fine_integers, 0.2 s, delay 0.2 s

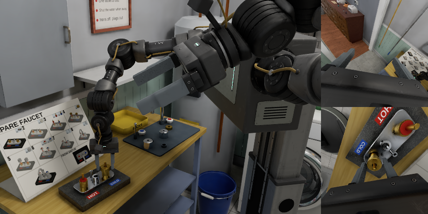R 523 -188 79, 0 0 -100, 100 0 0, 47. L 449 419 607, 87 -7 -48, -6 -100 4, 110. Base. Camera 509 860 758, -18 -91 -37, -98 19 2
52315,-18778,7852,22169,22205,-20,4684,44867,41859,60742,26508,-565,15624,11000,0,0,0

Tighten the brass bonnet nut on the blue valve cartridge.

52309,-18751,7854,22166,22209,-24,2984,44862,41869,60740,26509,-564,15623,11000,14,-3,-2
